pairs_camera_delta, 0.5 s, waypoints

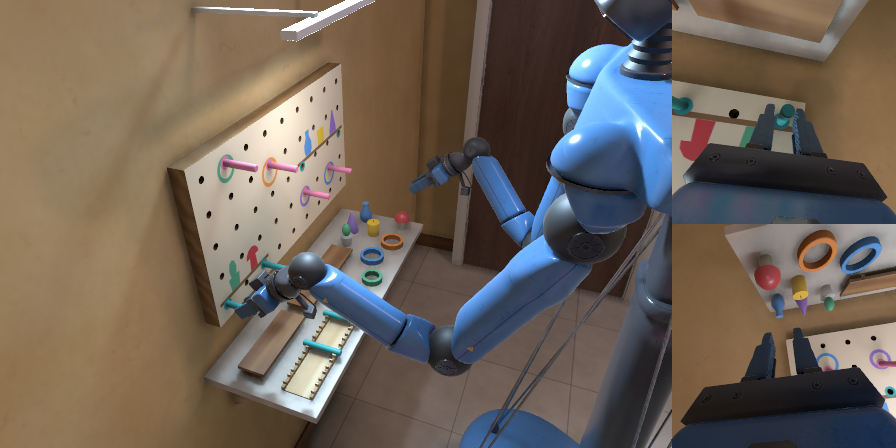R 246 -118 1576, -66 40 63, -41 51 -75, 27. L -201 187 1148, -65 42 64, -41 51 -76, 27. Base. Camera 949, -5 -84 -54

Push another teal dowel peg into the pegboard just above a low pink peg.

R: position x=+1 y=+0 z=+0 | L: position x=+95 y=+25 z=-10 rotation rx=+0.0 ry=-0.1 rz=+0.1 | base forward=+0 left=+0 turn_left=+0.0
